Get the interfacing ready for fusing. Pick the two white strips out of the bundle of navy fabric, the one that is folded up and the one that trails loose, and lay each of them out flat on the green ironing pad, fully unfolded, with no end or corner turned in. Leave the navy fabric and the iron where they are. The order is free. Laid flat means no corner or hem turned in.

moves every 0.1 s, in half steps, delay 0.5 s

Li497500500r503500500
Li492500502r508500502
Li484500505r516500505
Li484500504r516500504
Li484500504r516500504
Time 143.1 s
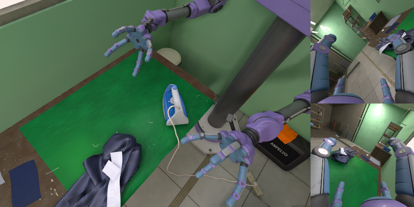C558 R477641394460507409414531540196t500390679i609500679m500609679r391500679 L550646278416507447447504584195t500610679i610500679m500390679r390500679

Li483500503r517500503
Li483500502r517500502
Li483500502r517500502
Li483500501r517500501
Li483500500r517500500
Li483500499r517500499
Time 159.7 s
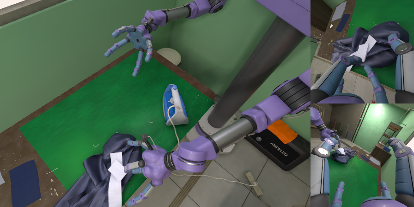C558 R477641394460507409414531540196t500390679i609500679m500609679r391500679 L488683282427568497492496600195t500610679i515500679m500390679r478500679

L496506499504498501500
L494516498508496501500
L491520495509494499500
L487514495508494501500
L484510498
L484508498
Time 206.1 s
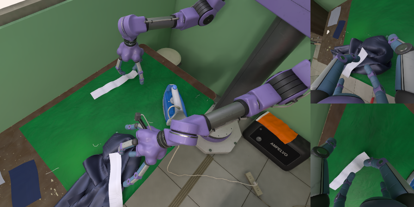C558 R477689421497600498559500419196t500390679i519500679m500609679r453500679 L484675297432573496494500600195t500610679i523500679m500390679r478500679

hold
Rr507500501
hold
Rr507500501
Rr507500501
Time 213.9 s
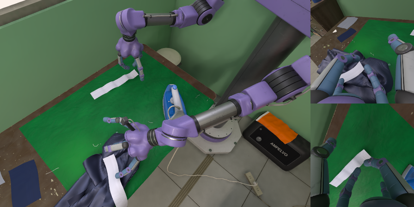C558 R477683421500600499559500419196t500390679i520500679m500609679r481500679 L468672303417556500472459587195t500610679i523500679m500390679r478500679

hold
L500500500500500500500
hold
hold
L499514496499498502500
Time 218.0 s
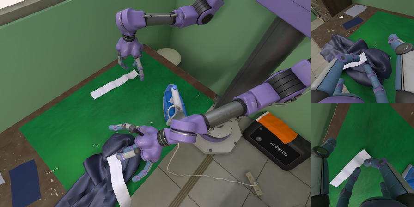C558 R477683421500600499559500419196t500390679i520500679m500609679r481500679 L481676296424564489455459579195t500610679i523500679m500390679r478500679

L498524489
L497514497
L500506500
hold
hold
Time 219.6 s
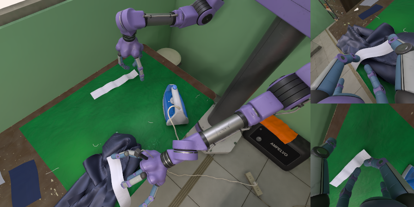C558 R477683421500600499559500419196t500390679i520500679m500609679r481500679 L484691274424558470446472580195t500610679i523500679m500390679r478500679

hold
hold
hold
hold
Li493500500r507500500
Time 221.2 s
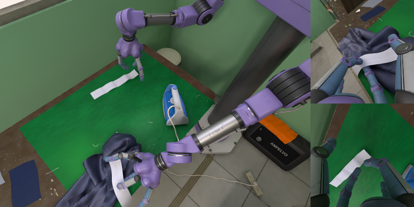C558 R477683421500600499559500419196t500390679i520500679m500609679r481500679 L479691272424557469446472579195t500610679i510500678m500390679r491500677

L509448505502500513500
L513446505501502515500
L511442504501502515500
L509452503502500513500
L505460504500500511500
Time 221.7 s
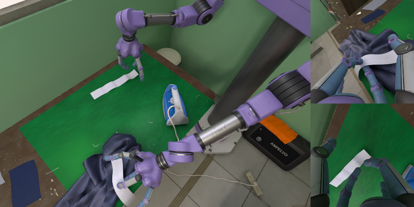C558 R477683421500600499559500419196t500390679i520500679m500609679r481500679 L480687272423555469447470579195t500610679i510500678m500390679r491500678

L504478501500500506500
L502492501
hold
L500500500
hold
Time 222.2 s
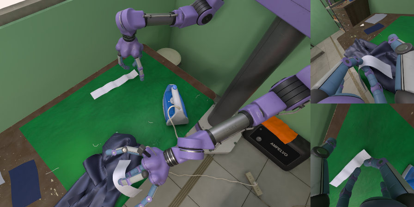C558 R477683421500600499559499419196t500390679i520500679m500609679r481500679 L482673273416546470451463579195t500610679i510500678m500390679r491500678

hold
hold
hold
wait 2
R507490481492504497500 L502482501501502504500
R514480462486508493500 L504464501502502507500
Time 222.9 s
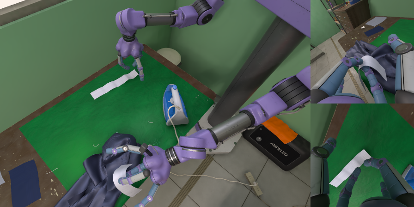C558 R477684421500600499559500419196t500390679i520500679m500609679r481500679 L483671273416544470452462579195t500610679i510500678m500390679r491500678

R522474444478512490500 L504446501503502510500
R526476433473516486500 L504436501505502510500
R530474428470518483500 L506428502505504510500
R529468425471516481500 L507430505507504511500
R528466427471516481500 L505432508506504513500
R530464430471518479500 L505432515508506513500
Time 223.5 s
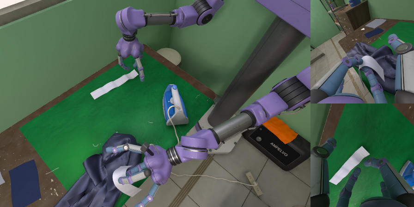C558 R479681417502600494557494418196t500390679i520500679m500609679r481500679 L483667273414542471453461579195t500610679i510500678m500390679r491500678

R528462434471518479500 L505434521509508512500
R528460436472518477500 L505436527510510512500
R527458437475516476500 L505438534513510511500
R524456439475516476500 L505442538513512511500
R522456440475516476500 L506446543513514511500
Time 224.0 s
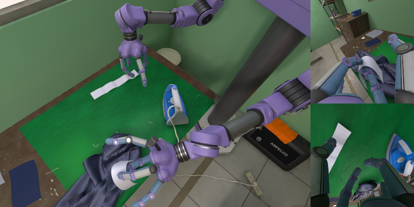C558 R487674398513594469541466415196t500390679i520500679m500609679r481500679 L484649275410535475460452578195t500610679i510500678m500390679r491500678

R522456446475516476500 L505450544515514512500
R521454448475516474500 L505448546515514512500
R518456449478516473500 L505448546516514510500
R515456452478516473500 L505450546516514510500
R514456454478516473500 L505450546516514510500
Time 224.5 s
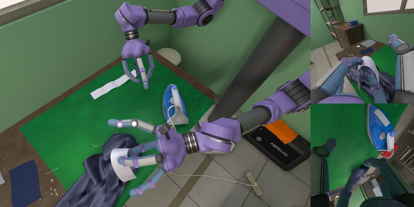C558 R494662380524580445518441421196t500390679i520500679m500609679r481500679 L486632283405527485471441576195t500610679i510500678m500390679r491500678

R513456458478514473500 L506450547515516512500
R511458459479514471500 L505450546515516512500
R507460464479514469500 L505450546513514511500
R505462468479514469500 L505448546514514509500
R503464469480512472500 L506448547516514510500
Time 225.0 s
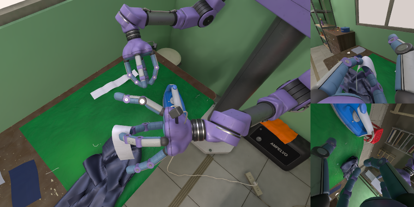C558 R500650366531560426491425435196t500390679i520500679m500609679r481500679 L487618295402519500486429569195t500610679i510500678m500390679r491500678

R502466471481512470500 L505452544515514512500
R499468472481512470500 L503460537512512509500
R498470476481512470500 L502470529509510505500
R495472479482510468500 L501482515505506504500
R492474482482510468500
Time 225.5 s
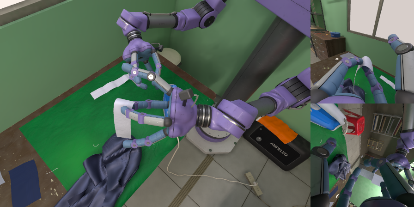C558 R502638355533536413462421452196t500390679i520500679m500609679r481500679 L488604308401509514501420560195t500610679i510500678m500390679r491500678

R489478483482510468500
R490482486482508468500
R489484490482508468500
R486484491482508468500 L500500500
R484488492482508468500
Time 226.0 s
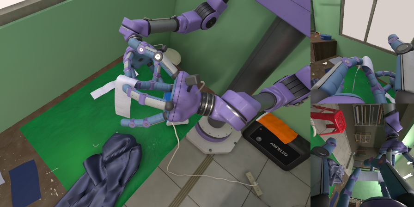C558 R502628348531512406436429470196t500390679i520500679m500609679r481500679 L489595317403501523512415552195t500610679i510500678m500390679r491500678

R481492493482506468500
R480496497482506468500
R478496501483506466500
R478500503483504466500
R476504502482504468500
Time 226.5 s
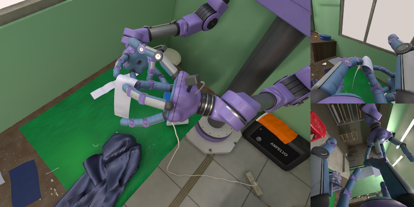C558 R499622344523489403416448486196t500390679i520500679m500609679r481500679 L489595317403500523512415552195t500610679i510500678m500390679r491500678

R480510501484504473500
R486516503489502479500
R490512503
R496504501499502497500
hold
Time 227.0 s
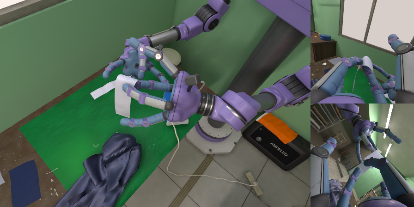C558 R493620344512468406403474496196t500390679i520500679m500609679r481500679 L489595317403500523512415552195t500610679i510500678m500390679r491500678

hold
R502492490497502503500
R502482477496506505500
R503476469495508507500
R503474469495508509500
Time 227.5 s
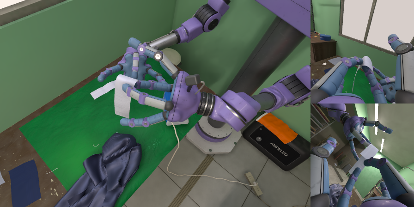C558 R489622344505459409401489500196t500390679i520500679m500609679r481500679 L489595317403500523512415552195t500610679i510500678m500390679r491500678

R501474473495506507500
R499474478497504503500
R498474487
R499476491
R498478493
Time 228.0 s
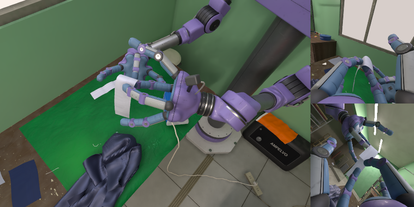C558 R489619340503457410401486504196t500390679i520500679m500609679r481500679 L489595317403500523512415552195t500610679i510500678m500390679r491500678

R498480495
R497486497
hold
R500500500
hold
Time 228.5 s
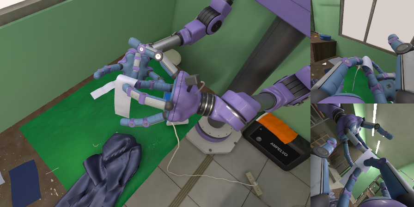C558 R489612335501454411402483507196t500390679i520500679m500609679r481500679 L489595317403500523512415552195t500610679i510500678m500390679r491500678

Ri493500499r507500499
hold
hold
Ri493500499r508500498
Ri492500498r508500497
hold
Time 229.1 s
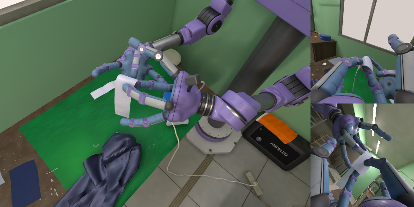C558 R489610335501455411402483507196t500390679i520500679m500609679r481500679 L489595317403500523512415552195t500610679i510500678m500390679r491500678

Ri495500498
hold
hold
hold
Li507500501r494500501
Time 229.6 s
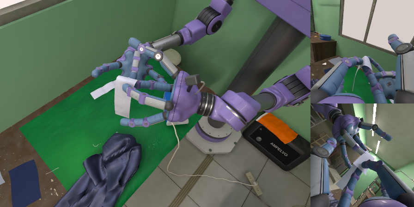C558 R489610335501455411402483507196t500390679i510500678m500609679r491500677 L489595317403500523512415552195t500610679i510500678m500390679r491500678

hold
hold
Li507500501
Li507500500
Li507500500
Li506500500
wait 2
L514502497
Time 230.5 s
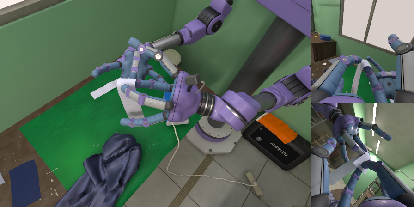C558 R489610335501455411402483507196t500390679i510500678m500609679r490500678 L489595317403500523512415552195t500610679i517500679m500390679r485500679

L531504492
L546506489
R498500499 L552508487
R486496503508504496500 L556510486494500498500
R470492506515508493500 L556510482488498493500
